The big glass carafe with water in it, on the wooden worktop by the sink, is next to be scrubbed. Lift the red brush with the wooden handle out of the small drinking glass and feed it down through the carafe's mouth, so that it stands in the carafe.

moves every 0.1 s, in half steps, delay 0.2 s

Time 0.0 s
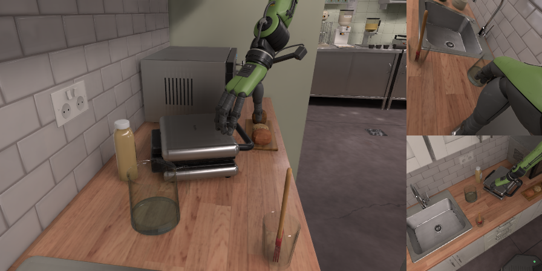C524 R528559404500600500429500430096t515488623i521606624m504606625r487607622e573454456

hold
Rm500498500
Ri498500500m500481499r500489501
Ri496500500m500456485r500458494
Ri495500500m502446462r502437467
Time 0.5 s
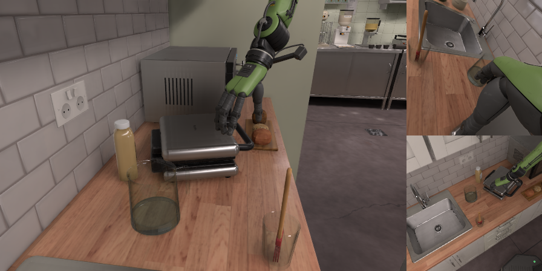C524 R528559404500600500429500430096t515488623i521606624m504604625r487606622e573454456

Rm502460457r503451448
Ri498500500m502484470r502480458
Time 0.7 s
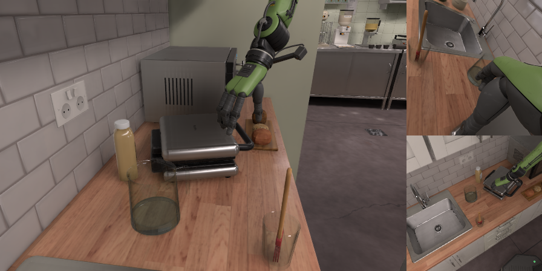C524 R528559404500600500429500430085t515488623i518605624m504571616r487575620e573454456

Rr501497480
Rm500499494r500499493
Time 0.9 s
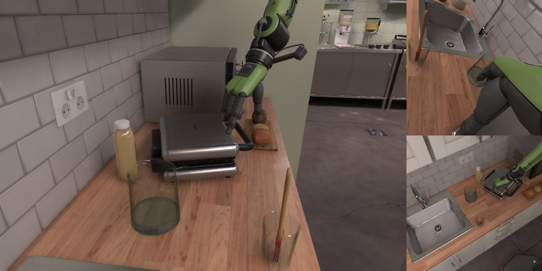C524 R528559404500600500429500430072t515488623i516604624m506545585r490540580e573454456

Rt500501500i500499500m500500496r500500495
R502498495497504499500t500509501i500491501m500500497
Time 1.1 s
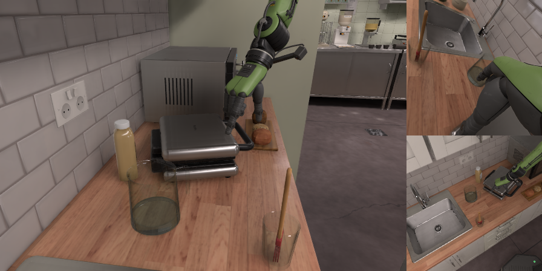C524 R528559404500600500429500430072t515488623i515605624m506544579r490540571e573454456

R505496485491510499500t500514501i500488501
R509494475484516498500t500515501i500485501
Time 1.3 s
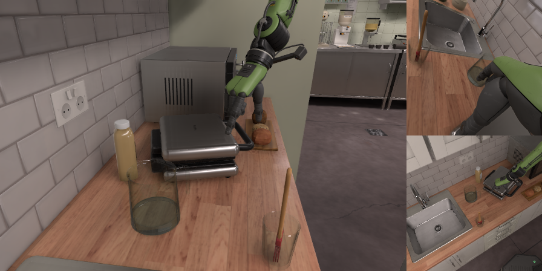C524 R528559404500600500429500430070t515489623i515604624m506544575r490540567e573454456

R513494467480520497500t500513500i500486500
R514492460477524496500t500513500i500487500
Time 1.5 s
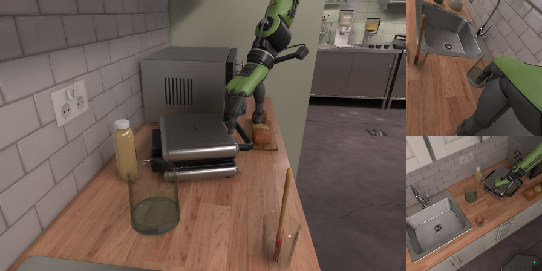C524 R529559401501600496426498433055t515499624i515594625m506544575r490540566e574455457

R516492455474526495500t500513500i500488500
R516492455474528495500t500506500i500495500m500500499
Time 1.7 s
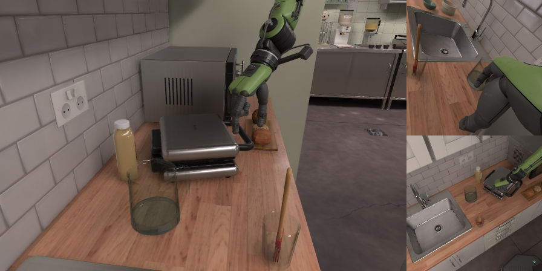C524 R530558397501599488421494439042t515507624i515585625m506544575r490540566e577458459

R516492455474528495500t501516498i501485498m500500497r500500498
R516490453474528493500t500502500i500497500m500499500r501500500
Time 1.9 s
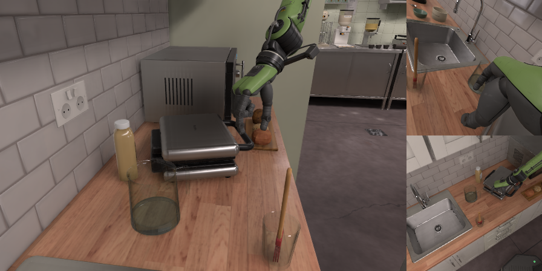C524 R532557392501598479415490448031t515515624i515578625m506544575r490540566e580462461

R516490453474528493500t500498500m500500501r500500501
R514492454474526493500t499496501r500500501
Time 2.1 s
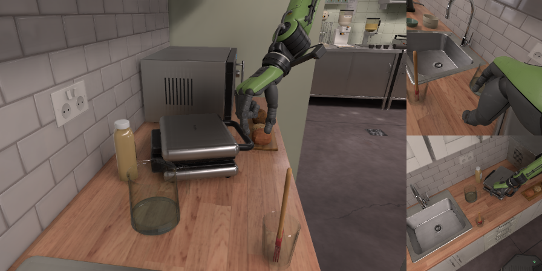C524 R533557389501596472411488456025t515519624i516574625m506544573r490540566e584468462

R516492453473526491500i499502500
R516492453475526491500t500501500
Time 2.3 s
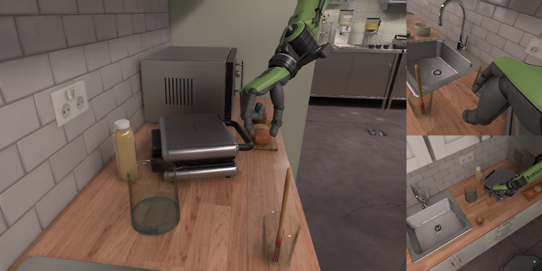C524 R535555382500592461406486469025t515519624i516573625m506543574r490540566e588474463

R516492453475526491500
R515492451474526489500
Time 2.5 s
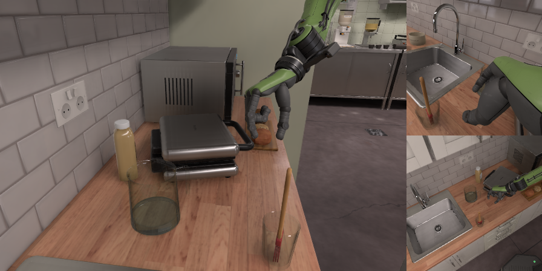C524 R536554377498588452403487479025t515519625i515574625m506544574r490540566e593480462

R515490451474526489500
R513490452476526488500
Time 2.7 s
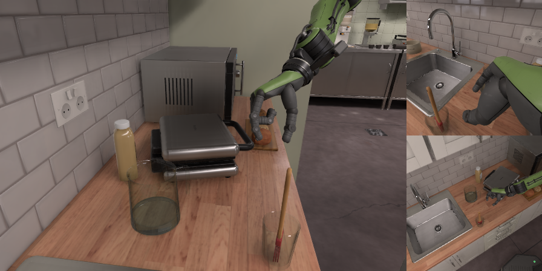C524 R538553373497584446402488487025t515519624i515574625m506544574r490540566e597487461

R511494457480522489500
R508496467484518491500
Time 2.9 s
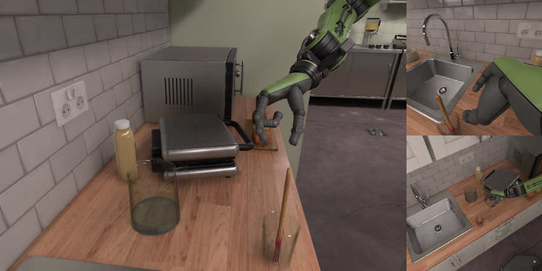C524 R539552366494578438400493500025t515519624i515575625m506544574r490540566e602494458

R506496476489512494500
R505496485492508497500
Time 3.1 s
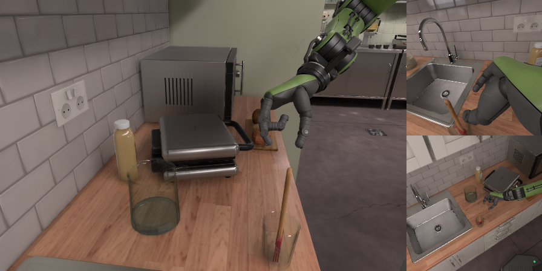C524 R540551363493574434400496507025t515519624i515575625m506544574r490540566e606500455

hold
hold
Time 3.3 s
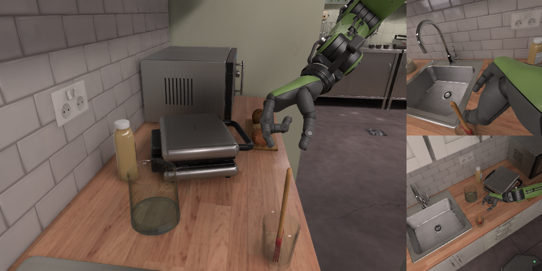C524 R541551360491572431401499512025t515519624i515575625m506544574r490540566e608504452

R499502498500500500500t500501500
R497512488500502500500t500505500i500496500
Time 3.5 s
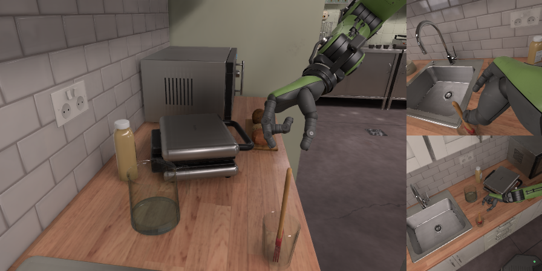C524 R541550359491571430401500513025t515519624i515575625m506544574r490540566e609505452

R495522476500504500500
R494534464500504500500t500504500i500496500
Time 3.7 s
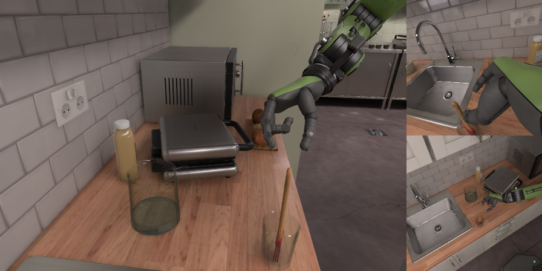C524 R541551359491571430401500513024t515520624i515574625m506544574r490540566e609505451

R494540457500504500500t500504500i500496500
R494538459i500496500
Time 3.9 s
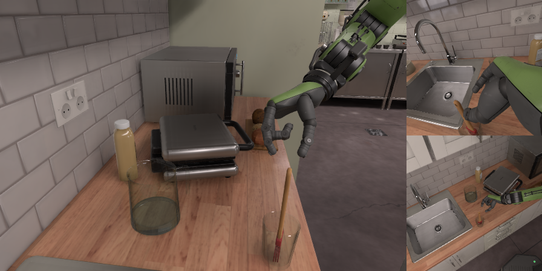C524 R540554356489570430401500515019t515523624i515572625m506544574r490540566e611509448

R496530467t500501500i500498500
R496522480t500506499i500494499m500500498r500500499
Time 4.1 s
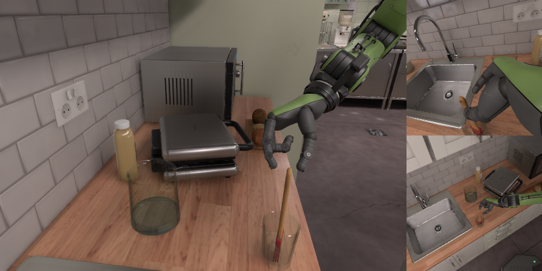C524 R540558351489570430401500516016t515525624i515569625m506544574r490540566e615515441

R497514488t500501500i500499500m500499500r499500500
R500508494t500505499i500495499m500500499r500500499
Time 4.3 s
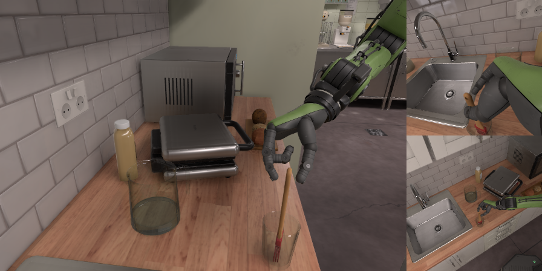C524 R539561348489570430401500516014t515526624i515568625m506544574r490540566e616519435

Rt500501500i500499500m500500501r500500501
R500500500t500498500i500501500
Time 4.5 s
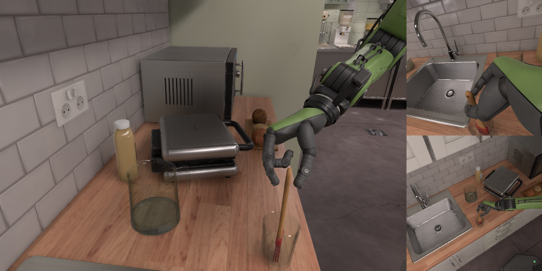C524 R539562347489570430401500516011t515529624i515566625m506543573r490540566e617520433

Rt500501501i500499501
Rt500503501i500497501
Rt500504500i500496500
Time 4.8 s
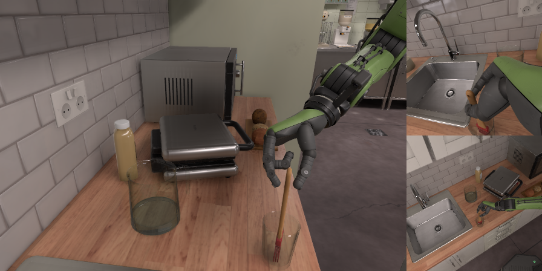C524 R539562347489570430401500516009t515530624i516565625m506543574r490540566e617520432

Rt499505500i500494500
Rt499505500i500494500
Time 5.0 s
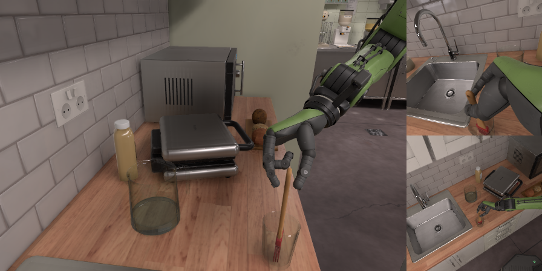C524 R539562347489570430401500516008t515530625i516564626m506543574r490540566e617520432

Ri501494500
Rt500505500i501494500
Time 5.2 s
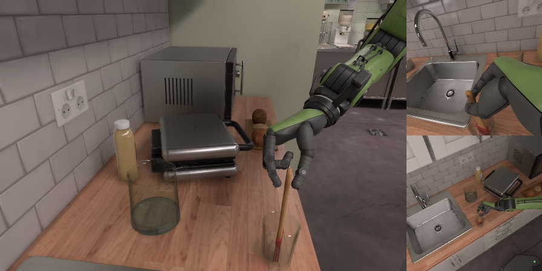C524 R539562347489570430401500516004t515533624i516561626m506543574r490540566e617520432

Rt500501499i500497499
Rt501506498i501494498r500500499
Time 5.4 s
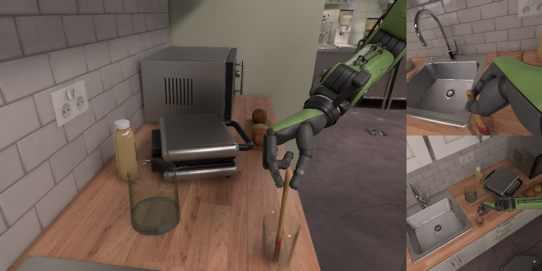C524 R539562347489570430401500516000t515536625i516558626m506543574r490540566e617520432

Rt501510496i501491496m500500497r500500497
Rt502513496i502489496
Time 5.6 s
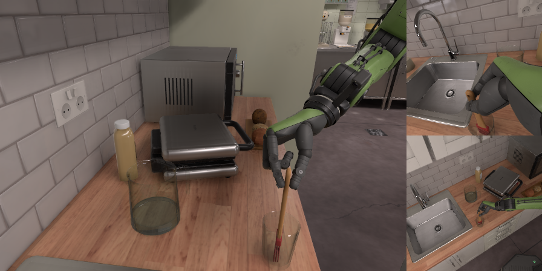C524 R539562347489570430401500516000t515536625i516556626m506543574r490540566e617520432

Rm500500497r500500497
Ri502489496m500500497r500500497
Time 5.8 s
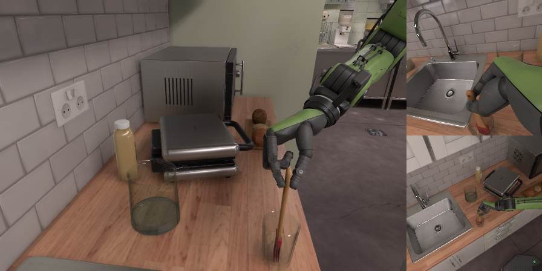C524 R539562347489571430401500516000t515537624i516556626m506543573r490540565e617520432

Rm500500497r500500497
Rt502510497m500500497r500500497
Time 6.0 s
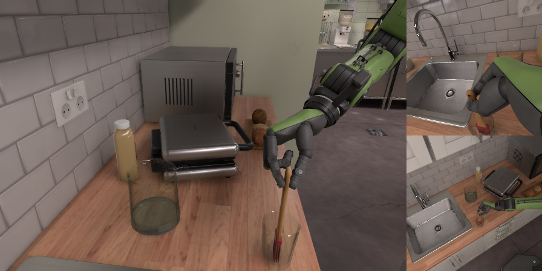C524 R539562347489571430401500516000t514538624i516556626m506543571r490540563e617520432

R500496500
R500482500m500500497r500501497
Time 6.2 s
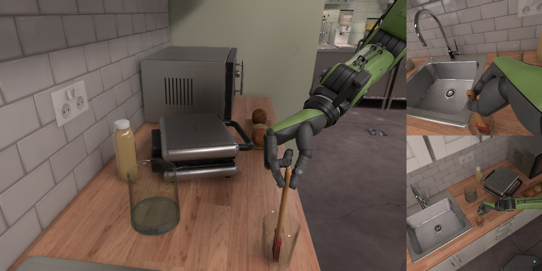C524 R539562347489570430401500516000t514538624i516556626m506544569r490540561e617520432

R502464499500502500500
R502440499500504500500m500500497r500501498
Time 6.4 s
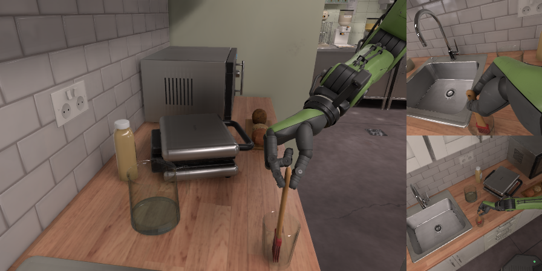C524 R539562347489570430401500516000t514538624i516556626m506544568r490540560e617520432

R502420499500506500500
R502402499500510500500m500501498r500501499
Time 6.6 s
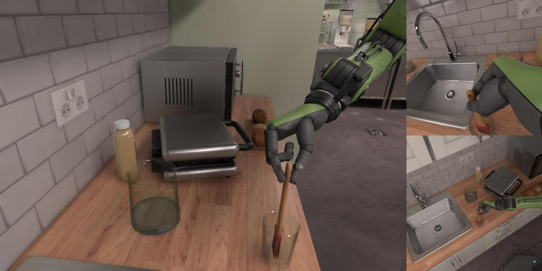C524 R539559347488570430401500517000t514538624i516556626m506544566r490541558e616520434

R500392500500514500500
R489386504500520500500
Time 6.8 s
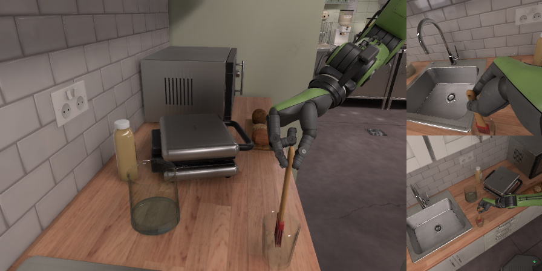C524 R539551347487570430402500519000t514538624i516556626m506544564r490542557e614518436

R473396513500526500500
R443424525500530500500
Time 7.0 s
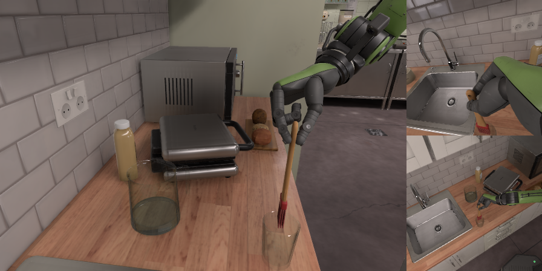C524 R539539347484571431403500523000t514538624i516556626m506545564r490542557e609515438

R417456535500534500500
R401484542502534499500
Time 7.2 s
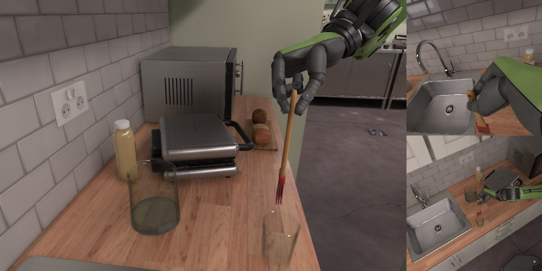C524 R536528348477571433405500532000t514538624i516556626m506545563r490542556e603513437

R395496544500532500500
R396502546500530500500
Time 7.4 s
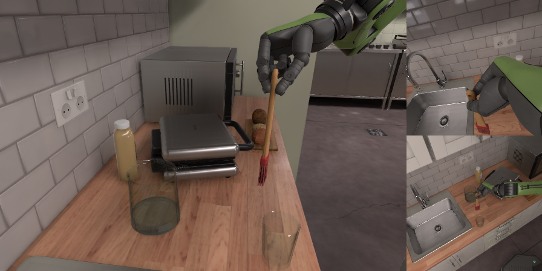C524 R530524351471570435409500540000t514538624i516556626m506545563r490542556e597510436

R396502548500530500500
R395500549500528500500
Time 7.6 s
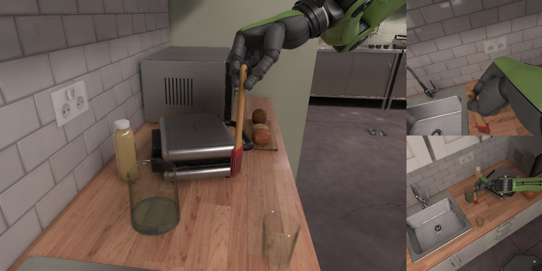C524 R519523356464571439414500551000t514538624i516556626m506545563r490542556e591508435

R396500546501524502500
R403502543501520502500t503511497m500500499r500501499
